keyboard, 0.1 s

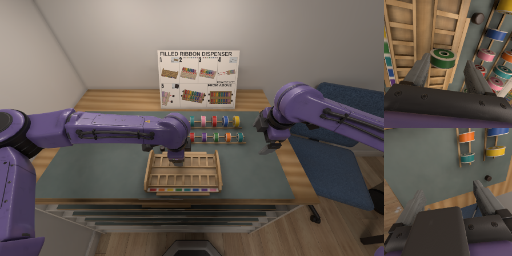R 239 427 334, 0 97 26, -1 -26 97, 94. L -49 505 316, 0 96 26, 0 -26 96, 66. Base. Camera 593, 0 75 66, 100 0 0

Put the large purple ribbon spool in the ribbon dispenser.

L> a7 r3 w24 z3
